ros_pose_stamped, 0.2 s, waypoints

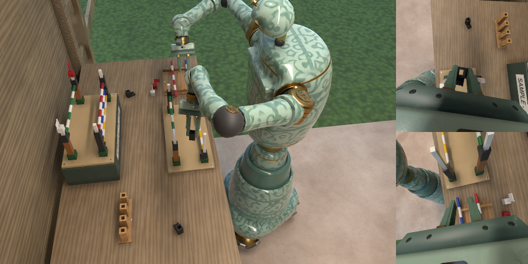R 397 -288 164, 0 50 -87, 100 -1 0, 28. L 417 191 230, 15 48 -86, 96 -29 1, 22. Base. Camera 517 1054 1188, -9 -67 -74, -99 14 0
right_pose: {position: {x: 0.3966, y: -0.2878, z: 0.1637}, orientation: {x: -0.686, y: -0.679, z: -0.184, w: 0.183}}
right_gripper: {position: 0.0278}
left_pose: {position: {x: 0.4171, y: 0.1909, z: 0.2299}, orientation: {x: -0.775, y: -0.576, z: -0.211, w: 0.152}}
left_gripper: {position: 0.0215}
base: {forward: 0.0000, left: 0.0000, turn_left: 0.000}

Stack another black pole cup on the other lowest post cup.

right_pose: {position: {x: 0.3732, y: -0.3664, z: 0.1036}, orientation: {x: -0.687, y: -0.680, z: -0.182, w: 0.183}}
left_pose: {position: {x: 0.3718, y: 0.1382, z: 0.2294}, orientation: {x: -0.693, y: -0.674, z: -0.185, w: 0.178}}
left_gripper: {position: 0.0131}
base: {forward: -0.0001, left: 0.0000, turn_left: 0.000}
